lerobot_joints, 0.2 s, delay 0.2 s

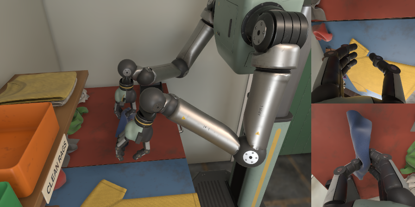R joints 28 3 -48 93 47 -112 5, 537 -23 904, 14 -1 -99, 99 -8 14, 0, tips 0 -5 143, 23 2 144, 0 13 148, -23 3 145. L joints 5 19 -20 122 52 -104 -30, 507 249 933, 37 -1 -93, -92 8 -37, 29, tips 0 24 145, 23 -23 147, 0 -23 147, -23 -23 147. Torso joints 811. Base. Camera 444 830 1511, -5 -84 -54, -100 7 -3
{"right_j1.pos": 28.3, "right_j2.pos": 2.9, "right_j3.pos": -47.9, "right_j4.pos": 93.2, "right_j5.pos": 47.2, "right_j6.pos": -112.1, "right_j7.pos": 5.2, "right_grip.pos": 0, "right_thumb_x.pos": 0.0, "right_thumb_y.pos": -4.7, "right_thumb_z.pos": 142.8, "right_index_x.pos": 23.0, "right_index_y.pos": 1.7, "right_index_z.pos": 144.4, "right_middle_x.pos": 0.0, "right_middle_y.pos": 13.0, "right_middle_z.pos": 148.3, "right_ring_x.pos": -23.0, "right_ring_y.pos": 3.4, "right_ring_z.pos": 144.7, "left_j1.pos": 5.2, "left_j2.pos": 18.7, "left_j3.pos": -19.8, "left_j4.pos": 121.8, "left_j5.pos": 51.6, "left_j6.pos": -104.4, "left_j7.pos": -30.4, "left_grip.pos": 23, "left_thumb_x.pos": 0.0, "left_thumb_y.pos": 24.3, "left_thumb_z.pos": 145.1, "left_index_x.pos": 23.0, "left_index_y.pos": -22.8, "left_index_z.pos": 146.7, "left_middle_x.pos": 0.0, "left_middle_y.pos": -22.6, "left_middle_z.pos": 146.9, "left_ring_x.pos": -23.0, "left_ring_y.pos": -22.5, "left_ring_z.pos": 147.0, "t1.pos": 811.5, "forward.pos": 0.0, "left.pos": 0.0, "turn_left.pos": 0.0}

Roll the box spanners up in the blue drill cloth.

{"right_j1.pos": 27.2, "right_j2.pos": 8.5, "right_j3.pos": -48.8, "right_j4.pos": 101.3, "right_j5.pos": 47.1, "right_j6.pos": -114.1, "right_j7.pos": 5.9, "right_grip.pos": 0, "right_thumb_x.pos": 0.0, "right_thumb_y.pos": 7.1, "right_thumb_z.pos": 136.5, "right_index_x.pos": 23.0, "right_index_y.pos": 0.0, "right_index_z.pos": 143.4, "right_middle_x.pos": 0.0, "right_middle_y.pos": -0.2, "right_middle_z.pos": 142.7, "right_ring_x.pos": -23.0, "right_ring_y.pos": 0.0, "right_ring_z.pos": 143.6, "left_j1.pos": 5.3, "left_j2.pos": 18.7, "left_j3.pos": -19.8, "left_j4.pos": 121.8, "left_j5.pos": 51.6, "left_j6.pos": -104.4, "left_j7.pos": -30.4, "left_grip.pos": 23, "left_thumb_x.pos": 0.0, "left_thumb_y.pos": 24.0, "left_thumb_z.pos": 145.0, "left_index_x.pos": 23.0, "left_index_y.pos": -22.5, "left_index_z.pos": 146.6, "left_middle_x.pos": 0.0, "left_middle_y.pos": -22.7, "left_middle_z.pos": 146.8, "left_ring_x.pos": -23.0, "left_ring_y.pos": -22.6, "left_ring_z.pos": 146.9, "t1.pos": 811.5, "forward.pos": 0.1, "left.pos": 0.0, "turn_left.pos": 0.0}
